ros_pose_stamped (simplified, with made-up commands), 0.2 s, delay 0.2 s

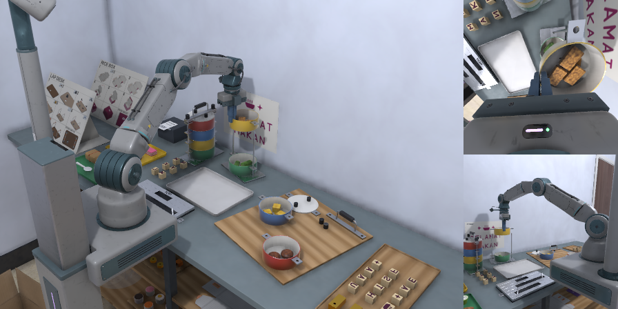R 715 157 262, 0 0 -100, 97 -25 0, 2. Base. Camera -634 -1107 1091, 64 60 -47, 69 -73 1
pose: {position: {x: 0.7153, y: 0.1565, z: 0.2623}, orientation: {x: 0.789, y: 0.614, z: 0.002, w: 0.001}}
gripper: {position: 0.0023}
base: {forward: 0.0000, left: 0.0000, turn_left: 0.000}

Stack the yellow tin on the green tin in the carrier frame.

pose: {position: {x: 0.7155, y: 0.1566, z: 0.2309}, orientation: {x: 0.789, y: 0.614, z: 0.003, w: 0.003}}
gripper: {position: 0.0003}
